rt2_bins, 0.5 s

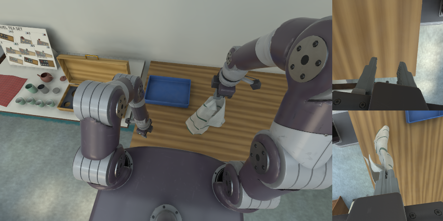R 390 -146 472, 10 1 -99, 99 0 10, 3. L 326 175 97, 1 0 -100, -97 25 -1, 40. Base. Head 8 62. Camera 6 9 1020, 46 7 -88, 14 -99 0

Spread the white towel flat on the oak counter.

0 128 128 128 128 128 128 255 128 128 128 128 128 128 146 128 128 128 128 128
